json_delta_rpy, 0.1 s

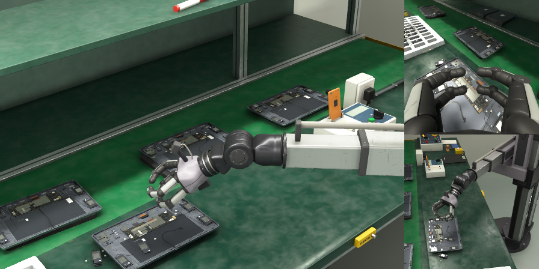R 64 983 117, 2 85 -52, 100 2 7, 17, tips 18 -17 131, 18 16 130, -18 16 130, -18 -16 130. Camera -1164 749 978, 87 8 -49, 8 -100 -2

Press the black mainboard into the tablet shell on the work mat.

{"arm": {"position": {"x": 0.0, "y": 0.1, "z": -10.2}}}
